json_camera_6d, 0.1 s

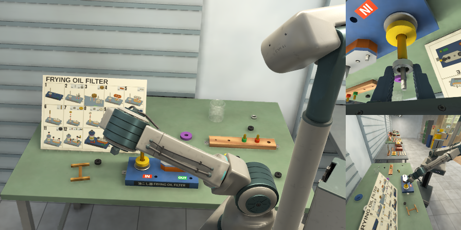R -121 119 1525, 27 44 86, -85 -31 42, 27. Base. Camera 1060, 4 -84 -54
{"arm": {"position": [-0.121, 0.119, 1.525], "rotation": [-0.453, 0.843, -0.289, -0.850, -0.312, 0.423], "gripper": 0.027}, "base": [0.000, 0.000, 0.000]}

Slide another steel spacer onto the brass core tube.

{"arm": {"position": [-0.123, 0.130, 1.529], "rotation": [-0.454, 0.842, -0.293, -0.852, -0.313, 0.420], "gripper": 0.021}, "base": [0.000, 0.000, 0.000]}
